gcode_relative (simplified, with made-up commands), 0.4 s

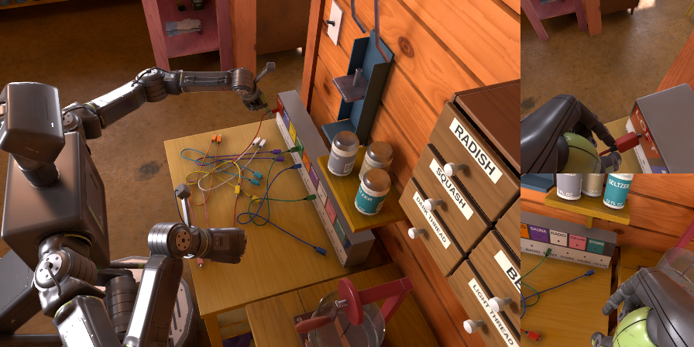R 399 -220 253, 9 37 -93, 97 -23 0, 12, tips 15 28 124, 15 66 125, 7 44 74, -10 40 66, -22 40 59. L 674 344 100, 47 -28 -84, 1 -94 33, 1, tips 15 -35 124, 16 -58 125, 7 -44 74, -10 -40 66, -21 -39 60. Base. Camera 323 -703 1125, 18 59 -78, 96 -28 1

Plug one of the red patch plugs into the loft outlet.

T2 G91 G1 X5.9 Y2.3 Z6.3 A0.0 B0.0 C0.0 S0.0
T2 M100 (thumb) 2.8 -25.8 -11.1
T2 M100 (index) 4.5 25.4 -12.0
T2 M100 (middle) 0.1 -0.3 -4.2
T2 M100 (ring) 0.1 -0.1 -4.8
T2 M100 (little) 0.5 0.0 -4.4
